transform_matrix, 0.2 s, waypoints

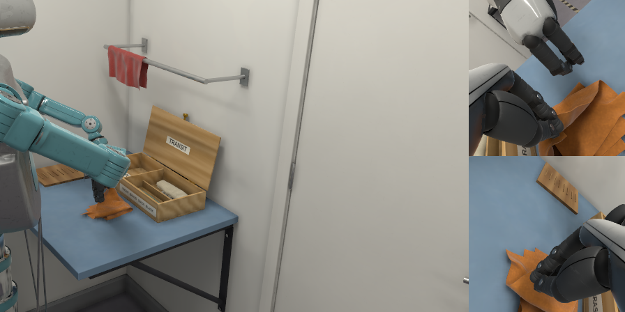R 365 156 884, 0 0 -100, -2 100 0, 0, tips 14 45 123, 23 50 126, 3 49 125. L 412 244 890, 1 0 -100, -31 95 0, 0, tips 12 -44 124, 21 -43 122, 5 -53 125. Base. Camera -52 -1382 1675, 49 80 -36, 87 -49 9
right matrix: -1.000 -0.017 0.000 0.365 -0.017 1.000 0.005 0.156 0.000 0.005 -1.000 0.884; gripper: 0.000; thumb: 0.014 0.045 0.123; index: 0.023 0.050 0.126; middle: 0.003 0.049 0.125
left matrix: -0.952 -0.305 0.006 0.412 -0.305 0.952 -0.002 0.244 -0.005 -0.003 -1.000 0.890; gripper: 0.000; thumb: 0.012 -0.044 0.124; index: 0.021 -0.043 0.122; middle: 0.005 -0.053 0.125
base: 0.000 0.000 0.000

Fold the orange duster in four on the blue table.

right matrix: -1.000 -0.016 -0.001 0.366 -0.016 1.000 0.003 0.154 0.001 0.003 -1.000 0.885; thumb: 0.014 0.044 0.122; index: 0.022 0.050 0.126; middle: 0.003 0.051 0.126
left matrix: -0.952 -0.305 0.005 0.412 -0.305 0.952 -0.003 0.244 -0.004 -0.005 -1.000 0.890; thumb: 0.021 -0.080 0.103; index: 0.018 -0.026 0.111; middle: 0.005 -0.039 0.118
base: 0.000 0.000 -0.001
